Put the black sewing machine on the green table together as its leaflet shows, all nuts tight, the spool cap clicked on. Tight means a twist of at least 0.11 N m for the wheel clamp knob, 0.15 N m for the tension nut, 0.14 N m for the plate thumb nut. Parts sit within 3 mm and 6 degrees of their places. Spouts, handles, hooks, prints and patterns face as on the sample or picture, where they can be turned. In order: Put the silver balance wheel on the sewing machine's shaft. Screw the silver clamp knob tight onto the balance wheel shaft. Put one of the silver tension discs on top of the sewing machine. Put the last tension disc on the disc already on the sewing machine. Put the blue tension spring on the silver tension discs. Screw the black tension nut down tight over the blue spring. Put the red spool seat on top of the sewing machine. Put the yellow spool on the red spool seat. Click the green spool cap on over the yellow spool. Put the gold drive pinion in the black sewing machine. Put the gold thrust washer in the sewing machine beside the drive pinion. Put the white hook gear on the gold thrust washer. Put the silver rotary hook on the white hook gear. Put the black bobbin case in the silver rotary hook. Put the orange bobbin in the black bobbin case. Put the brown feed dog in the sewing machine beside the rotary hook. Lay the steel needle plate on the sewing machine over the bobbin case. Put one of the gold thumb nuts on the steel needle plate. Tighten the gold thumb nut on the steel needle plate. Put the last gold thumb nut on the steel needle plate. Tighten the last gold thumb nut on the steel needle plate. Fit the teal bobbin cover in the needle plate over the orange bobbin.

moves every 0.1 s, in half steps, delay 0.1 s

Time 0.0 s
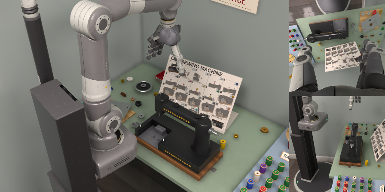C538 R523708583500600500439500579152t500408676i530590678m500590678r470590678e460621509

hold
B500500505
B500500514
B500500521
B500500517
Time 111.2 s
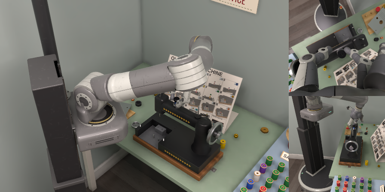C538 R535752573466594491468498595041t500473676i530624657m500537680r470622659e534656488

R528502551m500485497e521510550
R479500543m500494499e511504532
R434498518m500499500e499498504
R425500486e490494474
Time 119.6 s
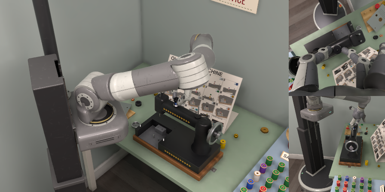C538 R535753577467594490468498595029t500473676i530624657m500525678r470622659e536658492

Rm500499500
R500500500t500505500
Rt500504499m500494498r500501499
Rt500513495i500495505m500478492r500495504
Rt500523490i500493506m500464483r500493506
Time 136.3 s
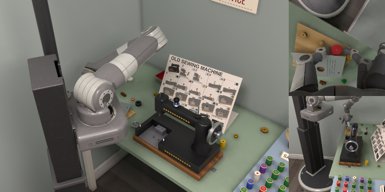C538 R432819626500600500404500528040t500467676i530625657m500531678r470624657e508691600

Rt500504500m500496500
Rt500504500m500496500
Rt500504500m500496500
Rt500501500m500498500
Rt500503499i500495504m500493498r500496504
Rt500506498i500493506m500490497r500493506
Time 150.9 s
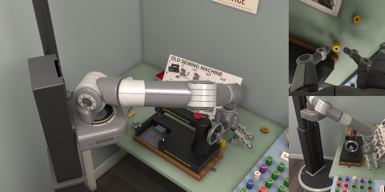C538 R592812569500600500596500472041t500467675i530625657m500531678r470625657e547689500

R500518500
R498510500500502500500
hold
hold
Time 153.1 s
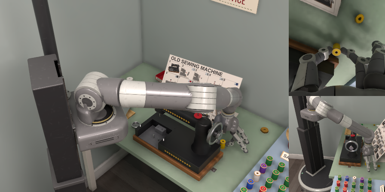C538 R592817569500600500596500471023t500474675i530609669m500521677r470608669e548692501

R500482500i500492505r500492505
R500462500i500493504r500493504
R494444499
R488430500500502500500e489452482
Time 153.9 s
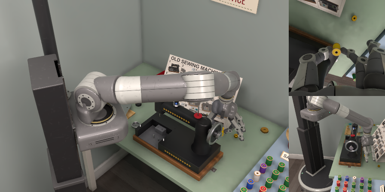C538 R587792569501600500595499467023t500474675i530598675m500521677r470598675e544676495

R466406497500506502500r500497501e471434481
R466406497500506502500e469436481
R466406495500506502500e466438483
R466408495500504502500e462440482
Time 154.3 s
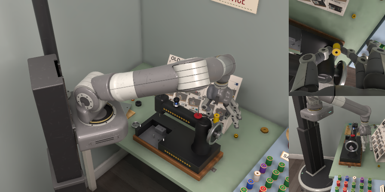C538 R579771568501600500593499463023t500474675i530597676m500521677r470595676e537661491

R465410492500504502500e458442481
R463410490500506502500e454444481
R460416484500506502500e453448478
R459426479500506502500e451452476
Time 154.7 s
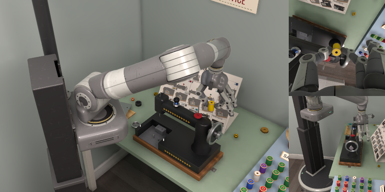C538 R571751566501600500591499459023t500474675i530597676m500521677r470595676e527647486

R459440475e453460476
R461454476500504502500e457468477
R465470476e465478478
R469484477498502502500e473484482
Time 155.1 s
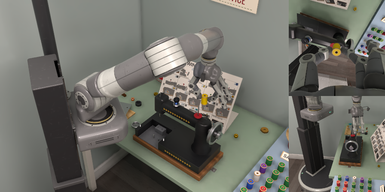C538 R562738561501600500590499456023t500474675i530597676m500521677r470595676e516638480

R476492482
R483496489
R491498495
hold
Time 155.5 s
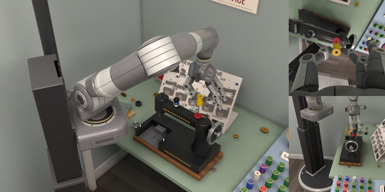C538 R557737558501600499590499455023t500474675i530597676m500521677r470595676e511635477

R500500500
hold
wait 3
R500502500
R500506500
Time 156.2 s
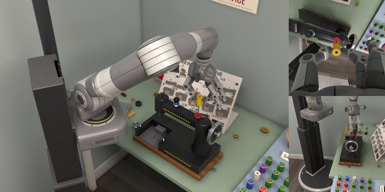C538 R557737557500600499590499455023t500474675i530597676m500521677r470595676e511635477

R500510498
R501510496
R499510496
R498510498
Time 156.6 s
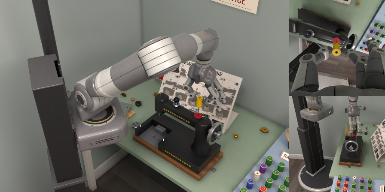C538 R557739557500600499590499456023t500474675i530597676m500521677r470595676e511635477

R500508500
R500506500
R500502500
hold
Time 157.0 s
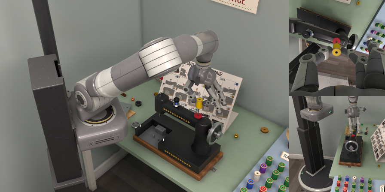C538 R557740557500600499590499455023t500474675i530597676m500521677r470595676e512636477

hold
R500512500
R500526500
R500532500e515518496
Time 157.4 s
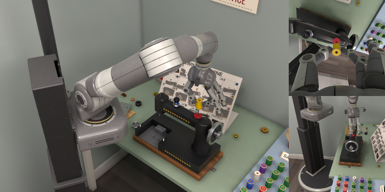C538 R557742557500600499590499456023t500474675i530597676m500521677r470595676e512636477

R498532500
R498532500
R500528500
R500522500
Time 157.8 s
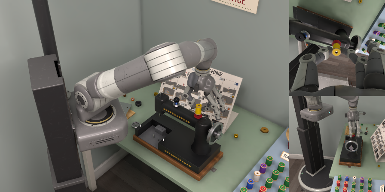C538 R556750557500600499590500455023t500474675i530597676m500521677r470595676e516640477

R500516500
hold
hold
hold
hold
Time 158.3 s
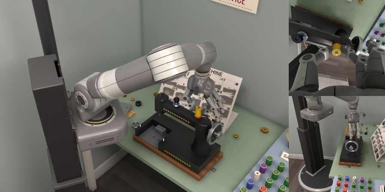C538 R557752557500600499590499456023t500475675i530597676m500521677r470595676e517641477

hold
Rt500505499m500493498
Rt500502499m500498499
Rt500499500m500501500
Rt500498500m500502500
Rt500497500m500502500
Rm500502500
Ri500503498m500503500r500504498
Ri500515491r500515492
Ri500520488m500502500r500517491
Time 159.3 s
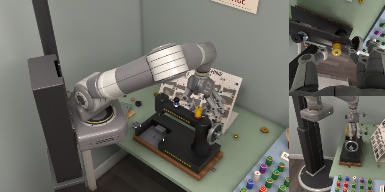C538 R557752557500600499590499456031t500471675i530599675m500525678r470597675e517641477

Ri500516489r500516490
Ri500512491m500501500r500515489
Ri500505496r500512491
Ri500509492r500508493
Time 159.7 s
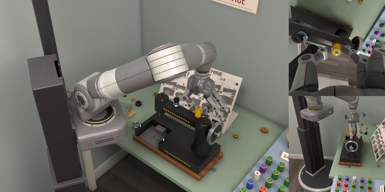C538 R557752557500600499590499456033t500471675i530618663m500527678r470619662e517641477

R500498500t500499500i500505495r500504497
R500480498t500502500i500502498m500495499r500499500
R500460498t500499500i500503497m500500501r500503497
R498446500500502500500t500503500i500503497m500495499r500502498e479482493
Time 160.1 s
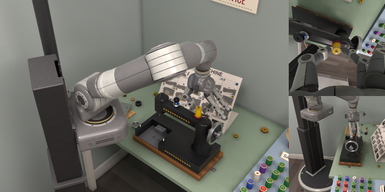C538 R557749557500600499590499456030t500471675i530620661m500525677r470620661e516640477

R497442504502500500500t500500501i500505496m500502501r500505496
R490452513502496500500
R477470529502492500500
R459492552504488499500m500501500
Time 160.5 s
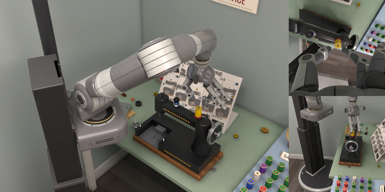C538 R555738559501600501590500457031t500472676i530622659m500526678r470624658e511635476

R444510570506484499500e519506519
R437516577506484499500e528510527
R437518577506486499500e531508535
R435520577506486499500e534508542
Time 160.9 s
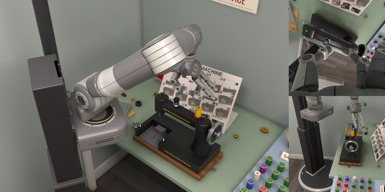C538 R543740574502600505595500467032t500471676i530623659m500527678r470625657e515636481

R435522577506486499500e533508548
R435524577508488499500e534510554
R435526577508486499500e535514558
R436530573506486499500e534516564
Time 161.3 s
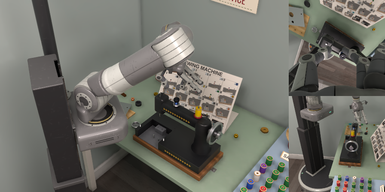C538 R528745592502600509597500477032t500471676i530623659m500527678r470625657e522637493

R436536571506488499500
R436540571506488499500
R437542567506486501500
R435544565508486501500e526528577
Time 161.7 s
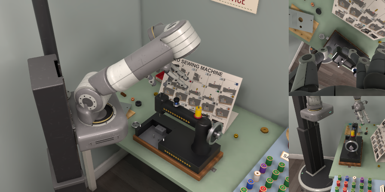C538 R514753608502599513599500488032t500471676i530623659m500527678r470625657e529640510

R436544563508488499500e524532579
R436546563506488499500e517532586
R436548563506488499500e510532589
R434548560506488501500e506536588
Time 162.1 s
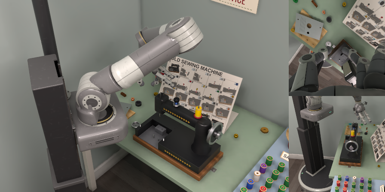C538 R499764623500599517600500498032t500471676i530623659m500527678r470625657e534646529

R434548560508486501500e502538587
R436548561508486499500e497540587
R436548561506488499500e493544586
R436550561506488501500
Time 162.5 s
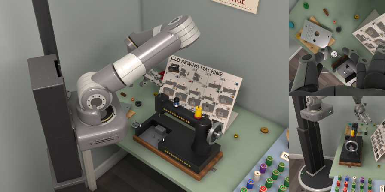C538 R484775636498598521600500508032t500471676i530623659m500527678r470625657e534655550

R436550561508488501500
R436548561508488501500
R434546560506488501500
R436548561506488501500
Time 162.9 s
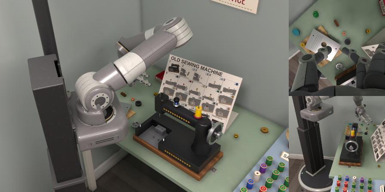C538 R469786650495597525598500518032t500471676i530623659m500527678r470625657e530666569

R436548561506488501500
R436550561508488501500e466558563
R436548561508486501500e462562561
R438546557506488501500
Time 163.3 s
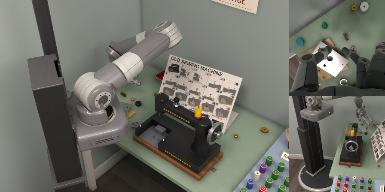C538 R455798664492596528596500527032t500471676i530623659m500527678r470625657e522678585

R443544556506490501500
R448540549506490501500
R457532542506490501500
R466526535506494501500
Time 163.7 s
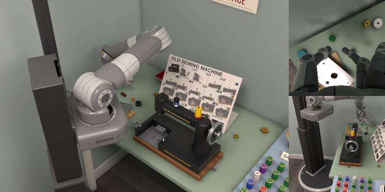C538 R442808676489595530593500536032t500471676i530623659m500527678r470625657e512689597

R473522528504496503500
R479514521502496502500
R486508514502496500500
R493504507
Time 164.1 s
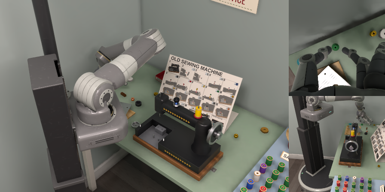C538 R436812682486594531592500539032t500471676i530623659m500527678r470625657e507695602

hold
hold
hold
hold
R501512496
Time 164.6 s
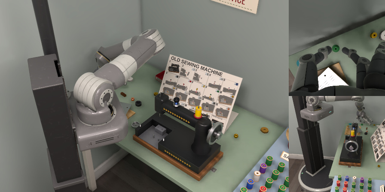C538 R435812682487594532592500540032t500471676i530623659m500527678r470625657e506695602

R499524494
R499530496
R498528500
R500522500
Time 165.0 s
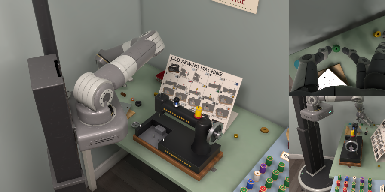C538 R435817681486594532592500540032t500471676i530623659m500527678r470625657e505698603

R500514500
hold
R500502500
hold
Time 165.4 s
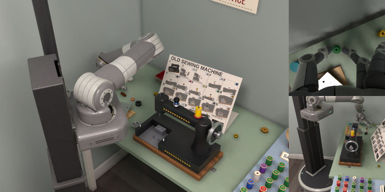C538 R435820681486594532592500540032t500471676i530623659m500527678r470625657e504701603

hold
Rt500505500m500495500
Rt500506500
Rt500506500m500494500
Rt500506500m500494500
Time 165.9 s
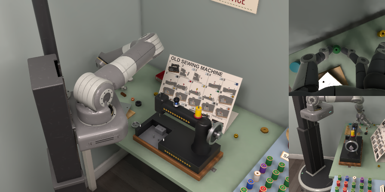C538 R435820681486594532592500540024t500475676i530623659m500523678r470625657e504701603

Rt500506500m500494500
Rt500506500m500494500
Rt500501499m500499499
Rt500503498i500501499m500494497r500499501
Rt500506497i500497502m500490496r500496504
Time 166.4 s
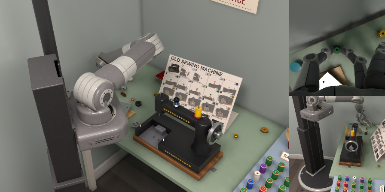C538 R435820681486594532592500540015t500480677i530623659m500518679r470625657e504701603

Rt500508497i500493506m500487495r500492507
Rt500505498i500492507m500491497r500492507
Rt500503499m500494498r500492506
Ri500498501r500496503
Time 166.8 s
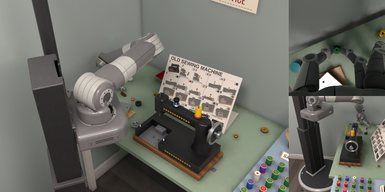C538 R435820682486594532592500540014t500481675i530615665m500517678r470618663e504701603

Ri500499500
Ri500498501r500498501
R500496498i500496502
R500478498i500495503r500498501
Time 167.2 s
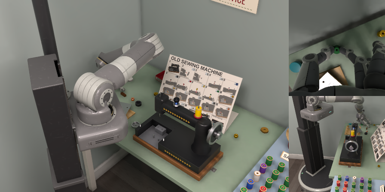C538 R435820681487594532592500540014t500480676i530611667m500518678r470612667e504701603

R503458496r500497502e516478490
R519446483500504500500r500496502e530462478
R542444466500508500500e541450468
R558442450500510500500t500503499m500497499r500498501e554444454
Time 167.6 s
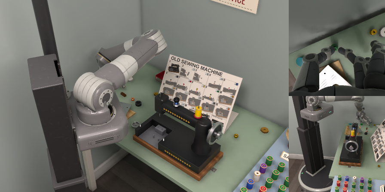C538 R438811679487594532593500538007t500482675i530607670m500513676r470608669e508695601

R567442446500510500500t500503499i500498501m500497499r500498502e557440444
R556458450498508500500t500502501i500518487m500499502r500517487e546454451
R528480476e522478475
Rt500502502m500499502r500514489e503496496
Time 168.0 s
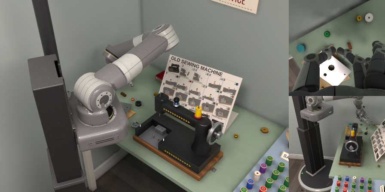C538 R451800668490594533595499531003t500485675i530617664m500511677r470615664e519683590

Rt500503501m500496501
Rt500504500m500496500
Rt500500499m500502500
R500500498500492500500t500490500m500512500
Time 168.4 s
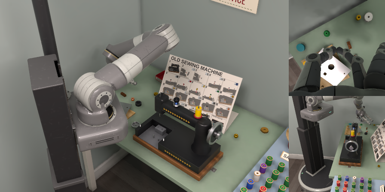C538 R451800668490594533595499531000t500487676i530625657m500509679r470625657e520683589

R502502498498480500500t500484500m500517499
R504502499496472497500
R504502499496468497500m500508500
R502504498496464499500
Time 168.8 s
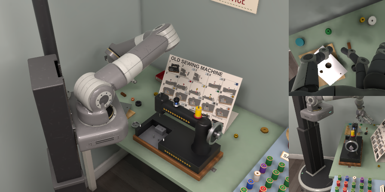C538 R451801668486595529588499547027t500474676i530625657m500524678r470625657e520682589

R505504497496464499500
R505502497498464498500
R503502496499464496500
R505504497497464495500
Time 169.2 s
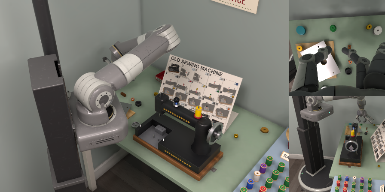C538 R452802667480595522572499569031t500471676i530625657m500526678r470625657e521683588

R503504496496464497500e502518502
R502502498498464498500
R502504498499464496500
R502502498499464496500
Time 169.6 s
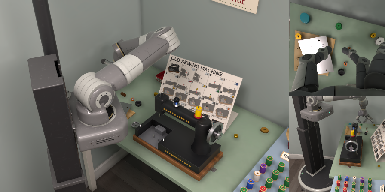C538 R452802667477596514550499587031t500471676i530625657m500526678r470625657e521686589

R502502498497464495500
R504502499499464496500
R503504496499464496500
R501504496499464496500e493512509
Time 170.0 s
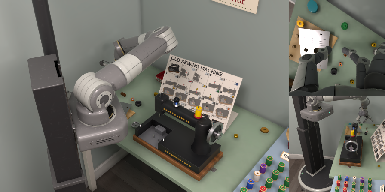C538 R453803666477597507524499597031t500471676i530625657m500526678r470625657e518687591

R502504498501464496500
R503504496501464496500
R503502496501464496500
R502502498501464494500
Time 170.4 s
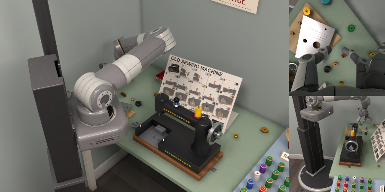C538 R453804665479598500495499600031t500471676i530625657m500526678r470625657e517688593

R503504496501464494500
R503504496501464496500
R501504496501466496500
R500504498501466496500
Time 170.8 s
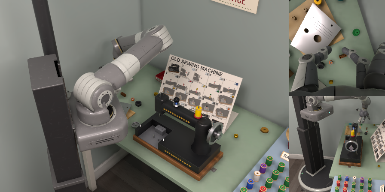C538 R454805665483598496468499595031t500471676i530625657m500526678r470625657e513688596

R502502498503464496500e491504509
R502502498503464496500
R501504496503464496500
R498504498503464496500
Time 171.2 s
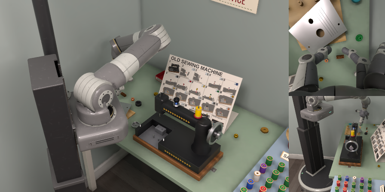C538 R455806664488599493443499582031t500471676i530625657m500526678r470625657e511688597

R500504498503464496500
R502502498503464496500
R500502498505466497500
R498502500505466497500e493500505
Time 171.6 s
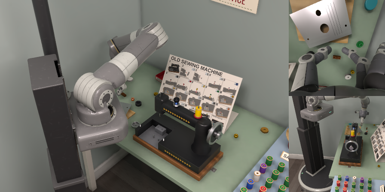C538 R455807664492599492422499562031t500471676i530625657m500526678r470625657e508686599

R498504500505464497500
R498504502504464499500
R495502503504464499500
R493504503504464499500
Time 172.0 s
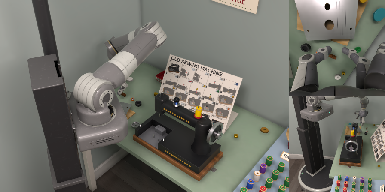C538 R454807664496600494408498538031t500471676i530625657m500526678r470625657e507686600

R493504503504466499500
R493504505504466499500e491502507
R489504506504464499500
R486504510504464499500
